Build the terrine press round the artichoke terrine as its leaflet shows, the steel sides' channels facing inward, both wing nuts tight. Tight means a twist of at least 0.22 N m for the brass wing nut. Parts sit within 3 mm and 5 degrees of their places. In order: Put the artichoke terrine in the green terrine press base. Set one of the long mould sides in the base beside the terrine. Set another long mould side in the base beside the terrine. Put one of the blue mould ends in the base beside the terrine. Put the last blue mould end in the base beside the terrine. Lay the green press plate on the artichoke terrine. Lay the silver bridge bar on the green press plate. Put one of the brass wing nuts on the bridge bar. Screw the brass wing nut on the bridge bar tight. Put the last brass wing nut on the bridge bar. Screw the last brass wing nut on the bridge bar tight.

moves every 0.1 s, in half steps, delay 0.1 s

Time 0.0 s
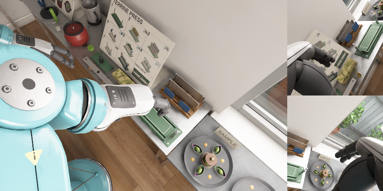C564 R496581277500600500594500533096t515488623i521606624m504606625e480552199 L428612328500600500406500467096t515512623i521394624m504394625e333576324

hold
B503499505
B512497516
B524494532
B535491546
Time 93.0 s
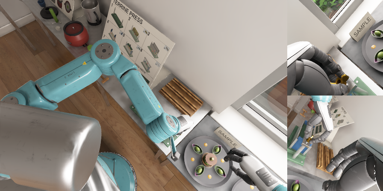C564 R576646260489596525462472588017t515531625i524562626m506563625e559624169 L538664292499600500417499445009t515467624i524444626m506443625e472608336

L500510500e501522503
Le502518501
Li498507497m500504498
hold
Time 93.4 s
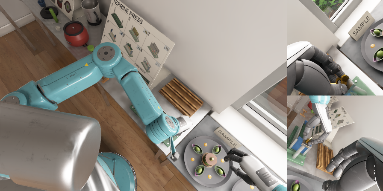C564 R575645260489596525462472588017t515531625i524562626m506563625e559624169 L538665292499600500417499445009t515467624i524444626m506443625e472612336

hold
L500502500500530500500
L500502500500558500500
L500502500500572500500e465504546
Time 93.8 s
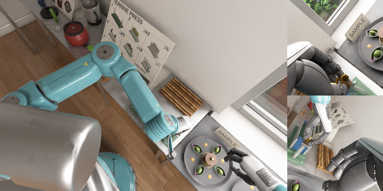C564 R575645260489596525462472588017t515531625i524562626m506563625e559624169 L538665292499600500407500463009t516467624i524444625m506443625e469613340

L500502500500572500500
L500502500498572499500
L500502500498572499500
L500502500500572500500t499487496e479510522
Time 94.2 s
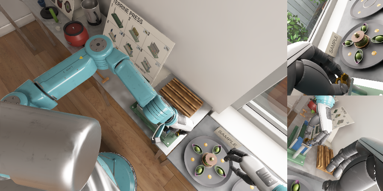C564 R575646260489596525462472588017t515531625i524562626m506563625e559624169 L538665292500600500400500507009t517467624i524443625m506443625e464614347

L500502500500568500500t499490497i499506498m500503499
L500502500498544499500t500497499i500502499m500501499
Lt501501500i500499500m500499500
Lt501501500i500499500
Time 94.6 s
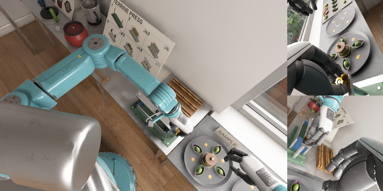C564 R575646260489596525462472588017t515531625i524562626m506563625e559624169 L538665292500600500411500545010t516468624i524443626m506443625e461617350

L500502500t500502500i499498500m500498500
Lt500502500i500498500m500497500
Lt500505500i500493500m500492500
Lt499510500i500487500m500487500
Lt499510500i500487500m500487501
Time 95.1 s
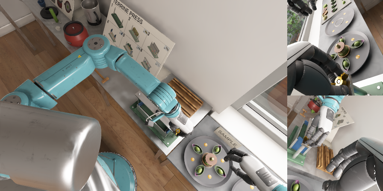C564 R576646260489596525462472588017t515531625i524562626m506563625e559624169 L538666292500600500411500545018t517472624i524439626m506439625e461617350

Lt499506500
Lm501496500
hold
hold
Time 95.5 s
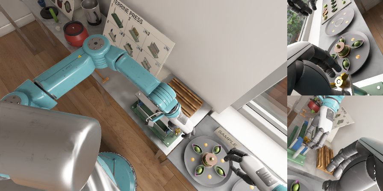C564 R576646260489596525462472588017t515531625i524562626m506563625e559624169 L538666292500600500411500545040t516481624i524426626m506426625e461617350

hold
L513494505
L528488511
L537490510
L537498504
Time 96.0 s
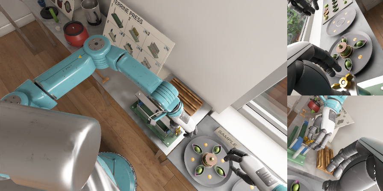C564 R575645260489596525462472588017t515531625i524562626m506563625e559624169 L541664293500600500411500545040t516481624i524426626m507425625e462617349

L535500492
L531500480
L519500469t499497500
L507502462
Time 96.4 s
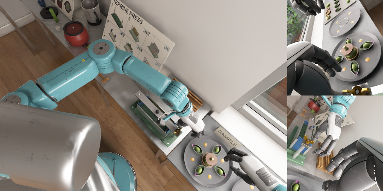C564 R575645260489596525462472588017t515531625i524562626m506563625e559624169 L548664292500600500411500545043t515484625i524426626m507425625e467617344

L491502464t501495500e508488490
L476500469500500500500t503495500
L464500482t504495500
L461502495t505497500
